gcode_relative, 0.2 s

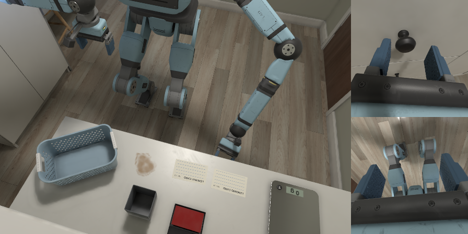R 493 -55 1077, 0 0 -100, 0 -100 0, 94. L 625 498 662, 94 -24 -26, -24 -97 1, 58. Camera 1034 360 1659, -50 -11 -86, -26 96 3

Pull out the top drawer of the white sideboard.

T1 G91 G1 X-7.7 Y-26.4 Z-0.1
T2 G91 G1 X14.2 Y-0.8 Z-3.0
